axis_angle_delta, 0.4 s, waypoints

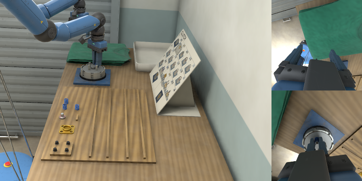R 561 48 79, 0 0 -100, 41 -91 0, 17. L 553 352 137, 0 0 -100, 72 -70 0, 94. Base. Camera 43 -1519 777, 38 80 -46, 91 -40 7

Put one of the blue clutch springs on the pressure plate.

right position: 0.0 0.0 0.0; gripper: 3.0
base: 0.0 0.0 0.0
